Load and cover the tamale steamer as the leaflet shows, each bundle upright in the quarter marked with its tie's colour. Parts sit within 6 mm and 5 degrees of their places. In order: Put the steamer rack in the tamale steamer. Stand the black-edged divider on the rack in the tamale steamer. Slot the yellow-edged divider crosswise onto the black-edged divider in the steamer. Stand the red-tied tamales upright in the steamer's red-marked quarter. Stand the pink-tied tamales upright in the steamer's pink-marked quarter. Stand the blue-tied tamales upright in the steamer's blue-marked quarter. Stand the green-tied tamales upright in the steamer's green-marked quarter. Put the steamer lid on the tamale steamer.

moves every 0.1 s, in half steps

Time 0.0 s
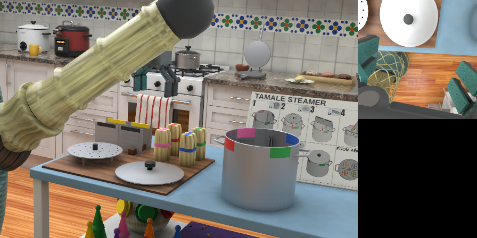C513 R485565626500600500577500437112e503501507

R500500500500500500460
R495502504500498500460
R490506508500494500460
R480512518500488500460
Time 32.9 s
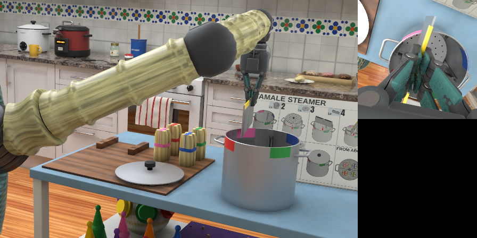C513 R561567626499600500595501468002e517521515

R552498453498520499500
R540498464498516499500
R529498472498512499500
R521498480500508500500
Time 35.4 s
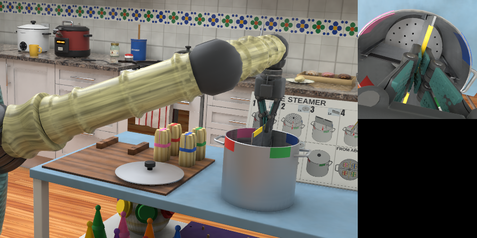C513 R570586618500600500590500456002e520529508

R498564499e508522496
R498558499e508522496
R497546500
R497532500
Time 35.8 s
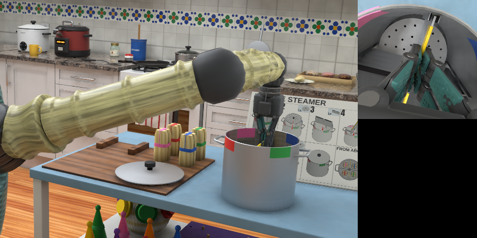C513 R570598618500600500590500456002e521534507

R497522500
hold
hold
R497498500
hold
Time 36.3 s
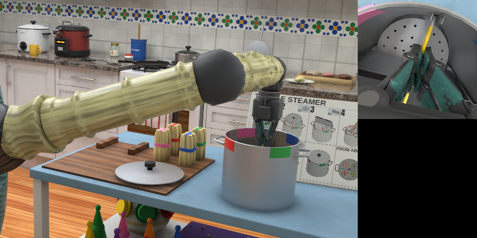C513 R570600618500600500590500456002e522534507

R500500500500500500516
hold
hold
R497498500
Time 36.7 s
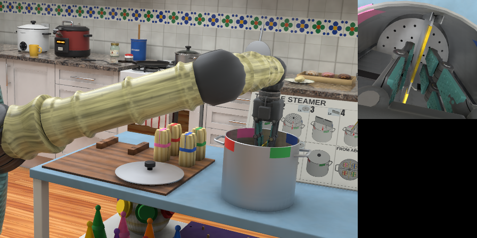C513 R571600618500600500590500456022e522534508

R497496500
R497486500
R499476502
R499460502
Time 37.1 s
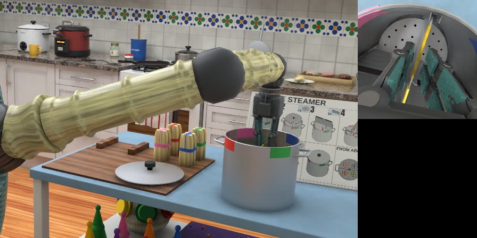C513 R570597618500600500590500456022e521533507

R499448502
R497440500e494484501
R495440504e494484505
R483450520e495480521
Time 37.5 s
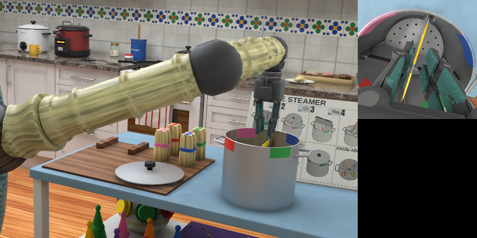C513 R570584619500600500590500456022e520530508

R467464543497500500539e495476535
R451478563494500501500e493472551
R439490577e494474564
R433500582496500502500e492476570
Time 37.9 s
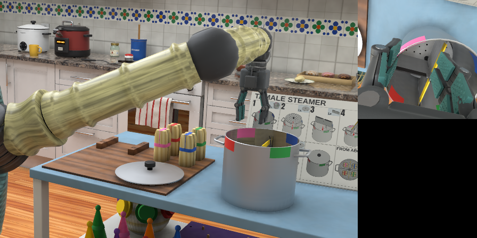C513 R561580631499600498590500456059e519524519

R433504582496500502500e492478575
R435506582496500502500e492482575
R436508582496500502500e491486576
R434510583496498502500e487488578
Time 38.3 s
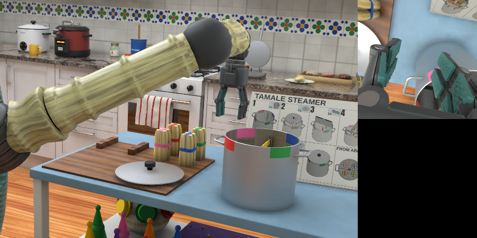C513 R546582649498600494590500456061e517520535

R433510585496498502500e484490582
R434510583496500502500e483494581
R433512582e480494581
R437514580499500502500e478496580
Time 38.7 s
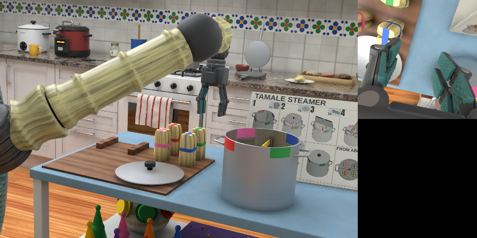C513 R530585670496599491590500457061e513518554

R435512582496500502500e476502583
R435516582496500502500
R435518582496500502500
R437518580e468508585
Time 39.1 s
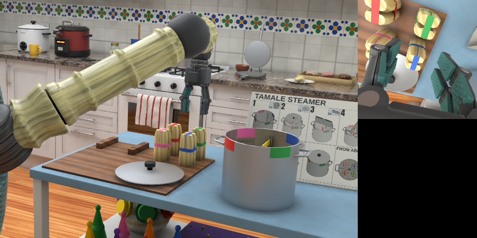C513 R518588685494599487590500457061e507518573

R438520579499500502500e469516579
R444526570498500503500e471520573
R454526558497500500500e474518562
R465524544
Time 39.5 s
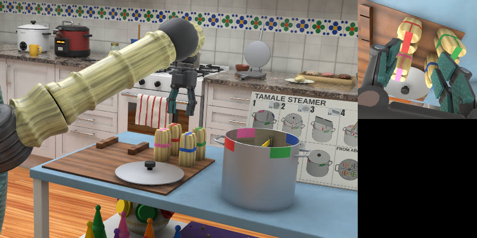C513 R505594702493599485590500457061e500522590

R473524532500500500500
R483522517
R493518510
R498508503
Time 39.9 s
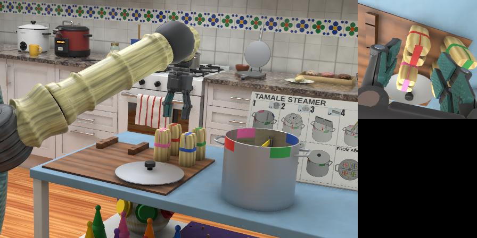C513 R502599706493599484590500457061e498524595

R497502500500500500500
hold
R500500500
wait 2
R501500498
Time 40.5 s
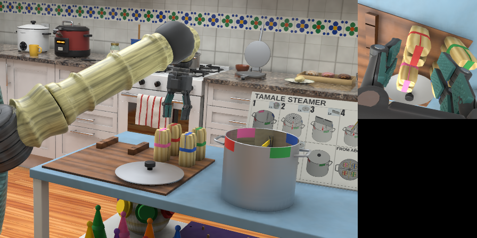C513 R502599706493599484590500457061e498524595

hold
hold
hold
R499510502
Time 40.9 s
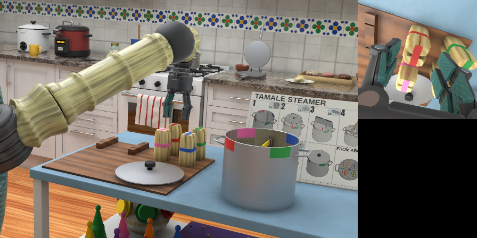C513 R502599706493599484590500457061e498524595

R498522503500502500500
R498536503
R499542502e509524504
R500536500
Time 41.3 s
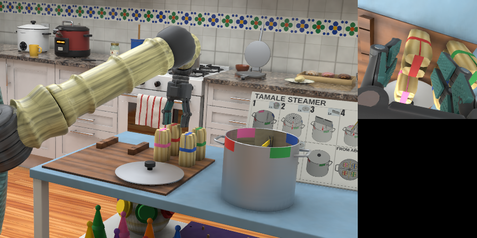C513 R502607706493598484590500456061e499528596

R500526500500500500460
R498514499500500500460
R497508500500500500460
R500502500500500500460
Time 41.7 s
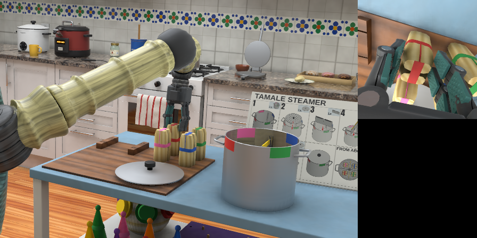C513 R502609706493598484590500456049e500529597

R500502500500500500490
R500502500500500500490
R500502500500500500490
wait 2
R500490500
R500474500
R498442499
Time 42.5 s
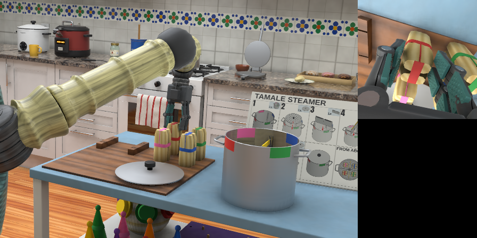C513 R502607706492598484590500456049e499528596

R498416499e491470489
R504398491e494464481
R512396476e495458472
R521400459e502456455
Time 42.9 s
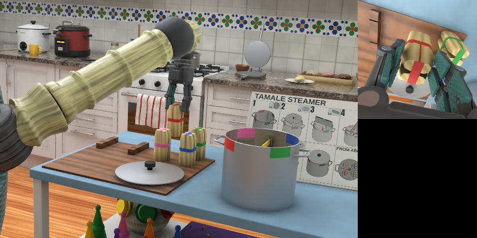C513 R503588704493598484590500456049e498520592

R530412440e512460440
R537430426e520466429
R543442418e525472420
R547452411e528478415
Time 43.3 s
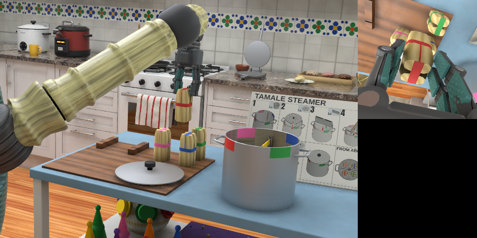C513 R510573691493599485590500456049e501512577

R548460407e527482412
R549468405e527488409
R549474405499498502500e524494410
R549480402e524500410
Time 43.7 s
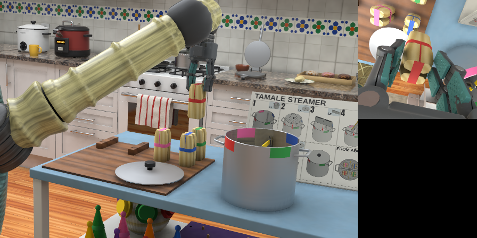C513 R522564668493599485590500456049e507509557

R550484401e523504408
R552486402e520506412
R550490401e519510411
R549494402e516514414
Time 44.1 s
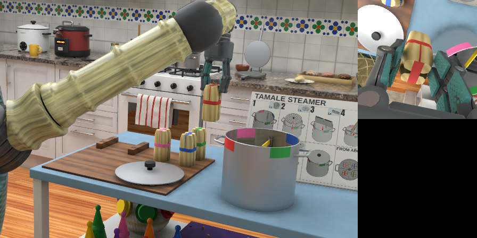C513 R533561646492599485590500456049e512511537

R552496402e514518414
R552496402e512520416
R550498403e510522419
R543500411e503516426
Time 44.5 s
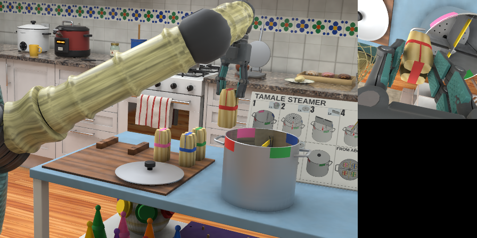C513 R544561625492599485590500456049e514515518

R538500421e492498438
R531500439e490496454
R522498454
R517500468
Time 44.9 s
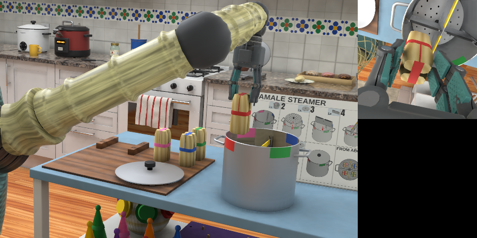C513 R551561610492599485590500456049e513516507

R513500478
R505498489
hold
hold
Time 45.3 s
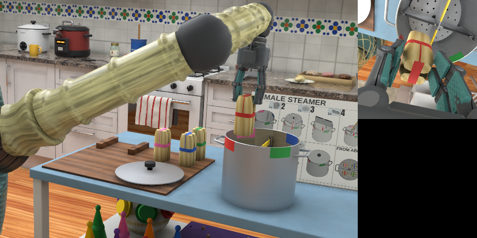C513 R553561607492599485590500456049e513517504

R497498500
hold
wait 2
R496496502
hold
